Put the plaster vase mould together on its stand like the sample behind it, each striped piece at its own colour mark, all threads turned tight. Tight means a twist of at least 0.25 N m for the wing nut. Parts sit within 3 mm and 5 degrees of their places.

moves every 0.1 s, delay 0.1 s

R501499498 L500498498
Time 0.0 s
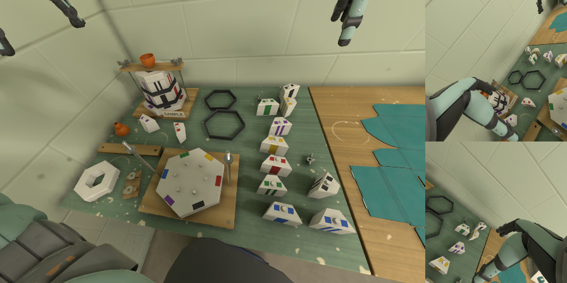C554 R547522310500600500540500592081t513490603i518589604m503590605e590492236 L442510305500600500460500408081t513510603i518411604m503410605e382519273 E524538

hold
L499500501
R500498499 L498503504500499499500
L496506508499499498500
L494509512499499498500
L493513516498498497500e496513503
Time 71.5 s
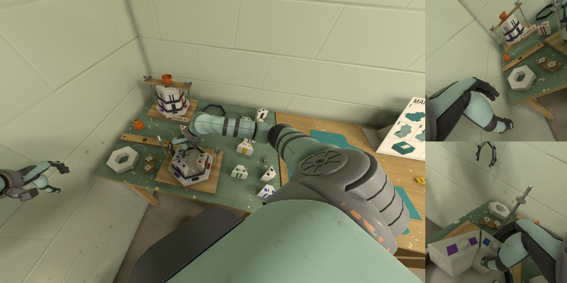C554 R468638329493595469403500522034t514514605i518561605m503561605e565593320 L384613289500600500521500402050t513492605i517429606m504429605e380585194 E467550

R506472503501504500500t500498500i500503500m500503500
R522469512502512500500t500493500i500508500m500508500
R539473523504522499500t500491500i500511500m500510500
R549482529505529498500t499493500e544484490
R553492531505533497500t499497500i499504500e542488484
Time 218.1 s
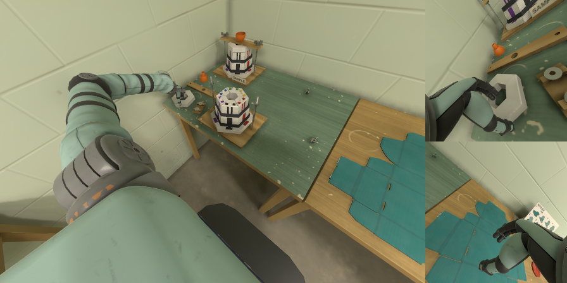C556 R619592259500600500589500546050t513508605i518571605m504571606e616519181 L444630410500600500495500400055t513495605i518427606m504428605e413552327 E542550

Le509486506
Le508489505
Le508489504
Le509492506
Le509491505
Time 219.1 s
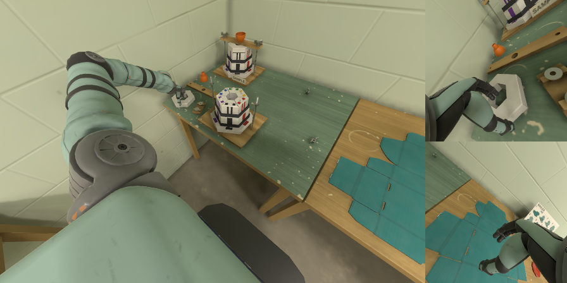C556 R619592259500600500589500546050t513508605i518571605m504571606e616519181 L444630410500600500495500400055t513495605i518427606m504428605e420542332 E542550

L500506498t500496500i500504500m500505500
L499509499501501500500
L499511498t500496500i500504500m500505500
L500510498t500496500i500504500m499505500
L500506499t500496500i500505500m499505500
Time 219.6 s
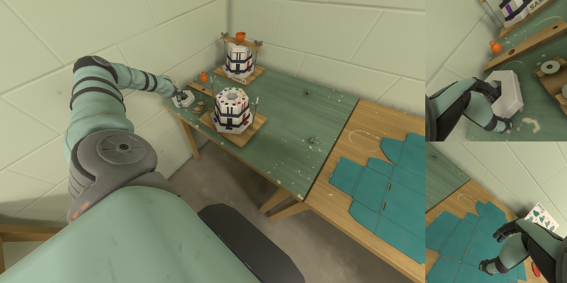C556 R619592259500600500589500546050t513508605i518571605m504571606e616519181 L444635410500600500494500400046t513491605i518431606m504433605e421545332 E542550

Lt500496500i500505500m500505500
L500499498t500496500i500505500m500505500
Lt500496500i500506500m500505500
Lt500496500i500506500m500500499
Lt500499500i500506500m500499500
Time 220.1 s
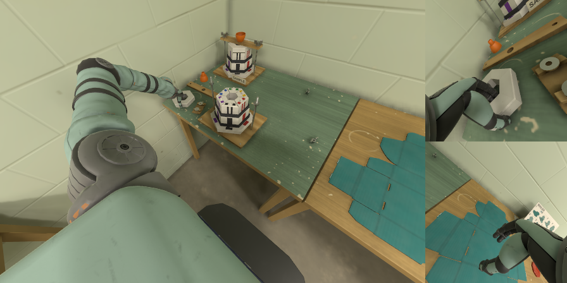C556 R619592259500600500589500546050t513508605i518571605m504571606e616519181 L444637410500600501494501400034t513486605i518439606m503439606e421546333 E542550

Lt501488498i499508498m500505499
Lt502475493i499515495m500509498
L500495498t503466488i499522492m501512496
L500479498500501500500
L500461498500503500500t503467488i499523492m500513496
L500447498501507500500m500513496
L501437498501511500500
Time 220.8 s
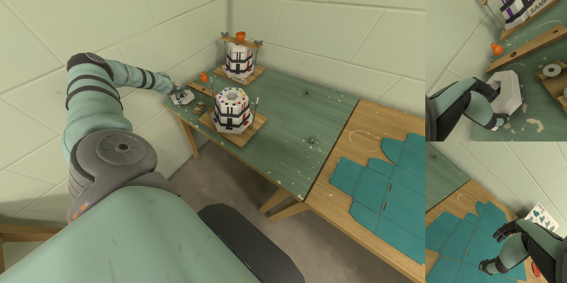C556 R619592259500600500589500546050t513508605i518571605m504571606e616519181 L444629409500600500492500400029t513482604i517441605m504441605e419541330 E542550

L501433498501514500500
L501433497501517500500
L504433496501518499500
L509435493502519499500
L520443485502520499500
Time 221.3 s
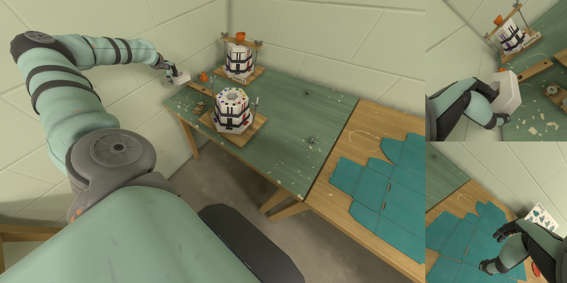C556 R619592259500600500589500546050t513508605i518571605m504571606e616519181 L445595409500600502465502406029t513482604i515441605m503441605e410527322 E542550

L533453476502521499500
L543468468502521499500
L549483464501521499500
L552492463501521498500
L553496462501521498500t501468488
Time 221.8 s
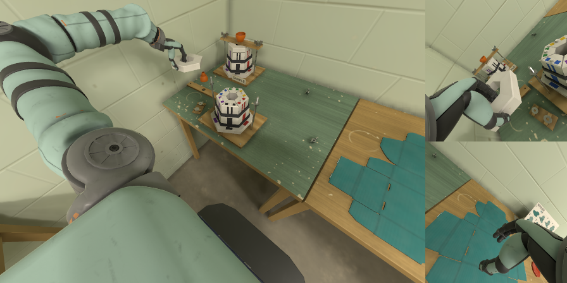C556 R619592259500600500589500546050t513508605i518571605m504571606e616519181 L463575396502600504432505427029t514482604i515441605m503441605e407522316 E542550

L553497462501520498500
L552499462500519498500
L551504463500517498500
L549512465501516498500
L537522473501513498500
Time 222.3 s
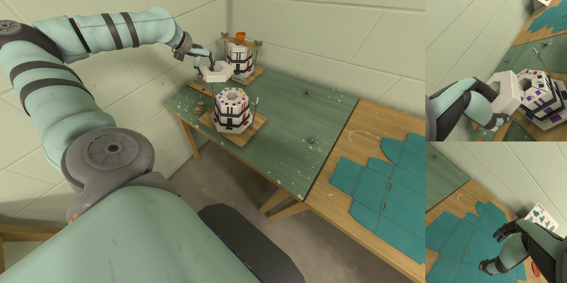C556 R619592259500600500589500546050t513508605i518571605m504571606e616519181 L491576375506600503411507455029t513482604i515441605m503441606e410524320 E542550

L523529483500510498500e514509514
L510527491500507499500e510507510
L503519496e506505506
L500511498500501499500
L500503498
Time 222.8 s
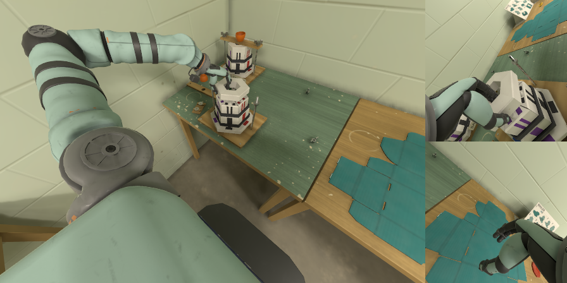C556 R619592259500600500589500546050t513508605i518571605m504571606e616519181 L502590367507600503405508470029t512482604i515441605m503441606e415528326 E542550

hold
hold
hold
hold
L499502499503501496500
L499507500504502494500
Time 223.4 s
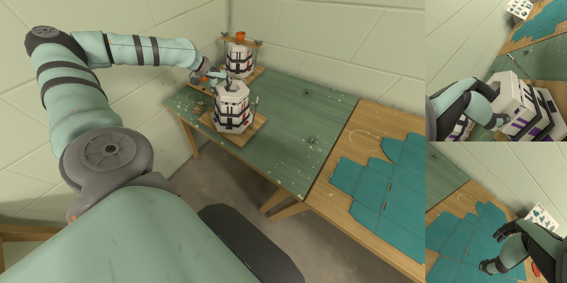C556 R619592259500600500589500546050t513508605i518571605m504571606e616519181 L502592367509600503405509471029t512482604i515441605m503441606e415528326 E542550

L500507499503502495500
L500505499
L500504498
L500503498
hold
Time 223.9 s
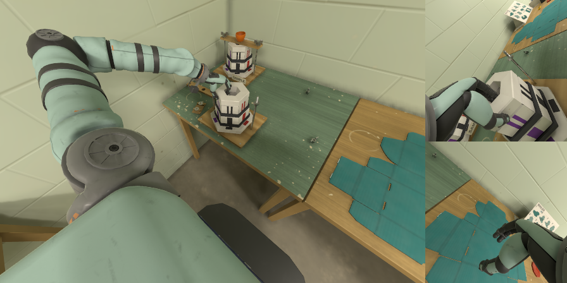C556 R619592259500600500589500546050t513508605i518571605m504571606e616519181 L503596368515599506405516474029t512482604i515441605m503441606e415529326 E542550

hold
L500499499500500500500t501475492i501518494m500510496
L500498499t500491499i501506499m500503499
Lt500501500i500499500m500499500
L500496499t500501500i499499500m500499500
L499486500t500501500i499498500m500498500
L497476504500499500500t500501500i500498500m500498500
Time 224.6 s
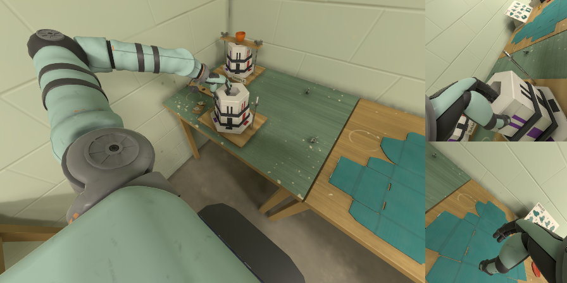C556 R619592259500600500589500546050t513508605i518571605m504571606e616519181 L503596368514599506405515474033t512485605i515440606m503440606e415529326 E542550

L490472519500496501500t500505500i500495500m500495500
L482474536500493501500t500508500i501490500m500490500
L477483546499491502500t500512500i501486500m500486500
L475492551499490503500i502489500
L473497553499488503500
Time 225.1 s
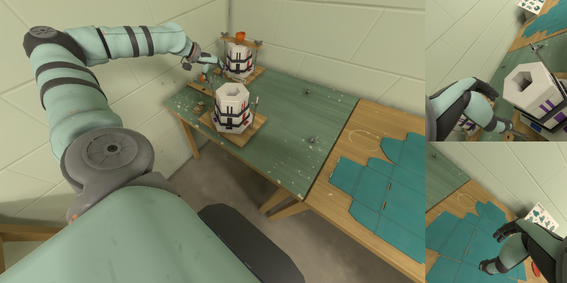C556 R619592259500600500589500546050t513508605i518571605m504571606e616519181 L494584385511599506408513463055t512495605i516427606m503427606e415528326 E542550

L473500553499487503500
L475507551499487503500e524512517
L476517548499486503500
L481531539499486503500
L486545529499487503500
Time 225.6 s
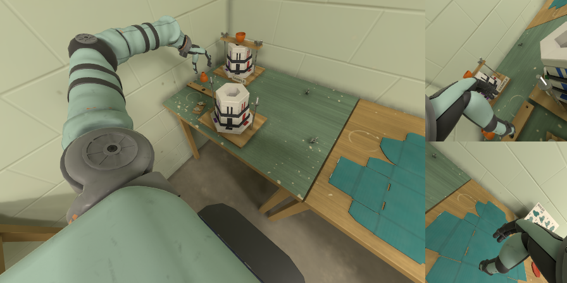C556 R619592259500600500589500546050t513508605i518571605m504571606e616519181 L481590414505600504419507442063t512499605i517423606m503423606e426535334 E542550

L492552517499488503500
L496554506499488503500
L499549500499490502500
L500541498499493501500e515521505
L500530498500496501500
